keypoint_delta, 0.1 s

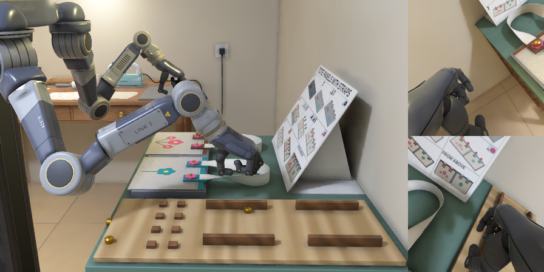R 76 400 935, 0 99 15, 100 0 4, 14, tips 17 27 106, 17 68 108, 6 43 75, -10 40 66, -21 39 60. L -118 345 1599, 1 100 0, -100 1 5, 30, tips 16 -16 107, 16 -78 108, 6 -44 74, -10 -40 66, -21 -39 60. Base. Camera 473, 0 30 95, 100 1 0

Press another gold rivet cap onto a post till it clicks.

R509508450507499504498499501t500500500i500499500m500500500r500500500l501500500 L500500500496500500505500500t500501500i500500500m500500499r500500500l500500500 B500500500
